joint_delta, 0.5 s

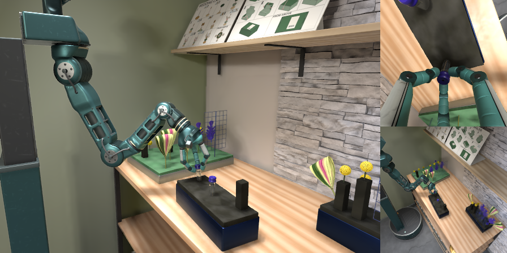R joints 37 18 120 -15 -86 -156, 440 -294 138, 24 -12 -96, -42 88 -22, 21, tips 0 -17 152, 16 9 152, -17 10 151. Torso joints 711. Base. Camera -81 -1057 489, 52 83 -21, 85 -53 1

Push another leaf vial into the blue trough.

R497506508497484497506t500497500i503502501m498502501
